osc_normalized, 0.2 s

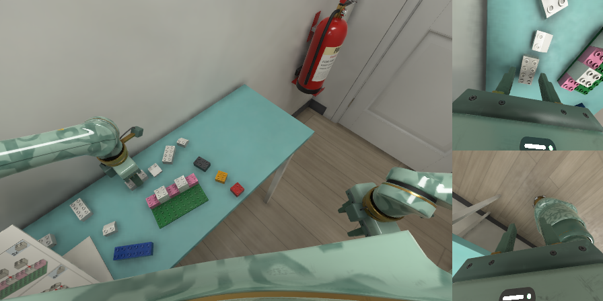R 202 -343 71, 1 1 -100, -100 3 -1, 48. L 434 230 39, 0 0 -100, -79 -61 0, 48. Base. Head -9 57. Camera 115 -11 621, 53 -8 -84, -15 -99 0

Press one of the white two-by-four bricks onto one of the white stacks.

[0.000, 0.000, 0.000, 0.000, 0.000, 0.000, 0.12, -0.001, -0.004, -0.075, 0.000, 0.000, 0.000, 0.12, 0.000, 0.000, 0.000, 0.000, 0.000]
